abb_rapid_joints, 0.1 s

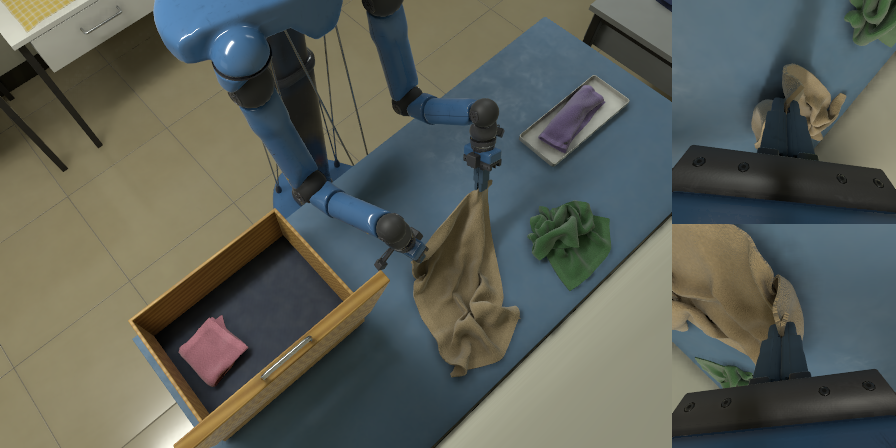R joints -8 18 101 16 -103 -86, 568 -87 922, 21 30 -93, -96 -13 -26, 5. L joints 4 12 120 19 -106 -85, 543 176 980, 41 -29 -87, 91 6 41, 4. Torso joints 677. Base. Camera 952 -582 2425, -37 23 -90, 64 76 -7
T_ROB_R: MoveAbsJ [-7.9,18.3,100.6,16.1,-103.4,-86.3], vmax, fine, tool0;
T_ROB_R: g_MoveTo 4.6;
T_ROB_L: MoveAbsJ [3.6,11.5,119.6,18.8,-106.0,-84.7], vmax, fine, tool0;
T_ROB_L: g_MoveTo 4.3;
Set_torso [677.1];
Set_base [0.0,0.0,0.0];

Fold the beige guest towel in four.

T_ROB_R: MoveAbsJ [-7.1,16.8,109.8,14.3,-104.4,-83.6], vmax, fine, tool0;
T_ROB_R: g_MoveTo 4.2;
T_ROB_L: MoveAbsJ [0.8,15.3,121.8,16.7,-107.6,-85.4], vmax, fine, tool0;
T_ROB_L: g_MoveTo 0.0;
Set_base [0.0,-0.1,0.0];
